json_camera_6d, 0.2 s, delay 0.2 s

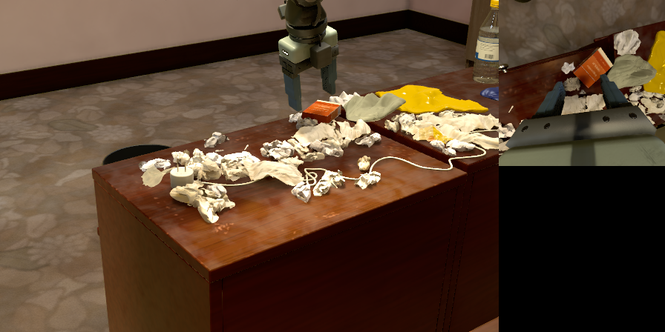R 115 -131 1256, 12 77 63, 83 -43 36, 67. Camera 927, 0 -91 -43
{"arm": {"position": [0.115, -0.131, 1.256], "rotation": [-0.543, -0.479, 0.690, 0.831, -0.425, 0.358], "gripper": 0.067}}

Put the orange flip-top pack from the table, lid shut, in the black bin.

{"arm": {"position": [0.120, -0.138, 1.260], "rotation": [-0.308, -0.627, 0.716, 0.937, -0.331, 0.113], "gripper": 0.067}}
